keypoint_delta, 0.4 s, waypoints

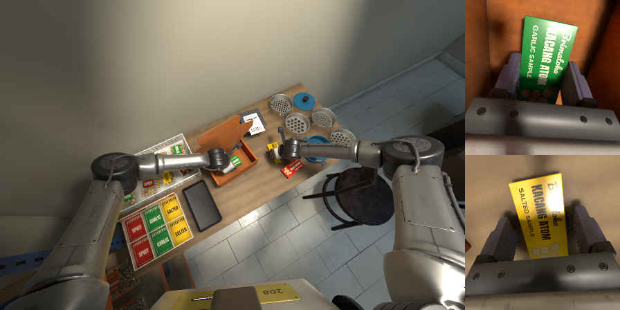R 226 773 318, -12 94 32, 94 0 34, 76. L -14 770 253, 28 94 19, 54 0 -84, 53. Base. Head -5 69. Camera 796, 0 93 37, 100 0 0

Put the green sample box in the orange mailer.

R501500500504499501492500500 L499500500510499488493500512 B500500500
